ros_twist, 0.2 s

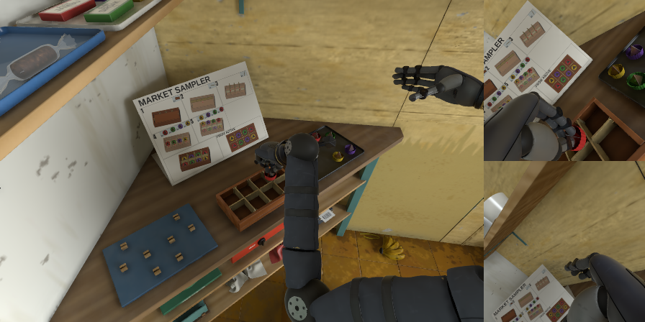R 490 18 368, 51 84 -19, 85 -52 0, 96, tips 15 -12 123, 21 106 124, 4 106 125, -13 107 122, -28 104 102. L 593 309 107, 9 9 -99, -100 1 -9, 0, tips 15 -41 125, 24 -53 125, 6 -53 125, -10 -41 61, -22 -40 56. Camera 125 591 693, 65 -26 -71, -41 -91 -3

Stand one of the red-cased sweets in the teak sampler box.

right_twist: {linear: {x: 0.000, y: 0.000, z: 0.000}, angular: {x: 0.00, y: 0.00, z: 0.00}}
right_gripper: {position: 0.096}
right_thumb: {thumb_x: 0.000, thumb_y: 0.000, thumb_z: 0.000}
right_index: {index_x: 0.000, index_y: 0.000, index_z: 0.000}
right_middle: {middle_x: 0.000, middle_y: 0.000, middle_z: 0.000}
right_ring: {ring_x: 0.000, ring_y: 0.000, ring_z: 0.000}
right_little: {little_x: 0.000, little_y: 0.000, little_z: 0.000}
left_twist: {linear: {x: -0.098, y: 0.216, z: -0.002}, angular: {x: 0.02, y: -0.05, z: 0.41}}
left_gripper: {position: 0.000}
left_thumb: {thumb_x: 0.000, thumb_y: 0.000, thumb_z: 0.000}
left_index: {index_x: 0.000, index_y: 0.000, index_z: 0.000}
left_middle: {middle_x: 0.000, middle_y: 0.000, middle_z: 0.000}
left_ring: {ring_x: 0.000, ring_y: 0.000, ring_z: 0.000}
left_little: {little_x: 0.000, little_y: 0.000, little_z: 0.000}
